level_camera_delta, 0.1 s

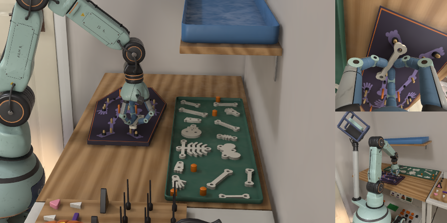R -103 704 1591, 1 100 0, -97 1 26, 14, tips 0 -17 132, 13 7 132, -12 8 132. Base. Camera 745, 0 38 92, 100 -1 0

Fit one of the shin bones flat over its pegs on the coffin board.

R489505511500493501498t500501499i500499500m500499499 B500500500
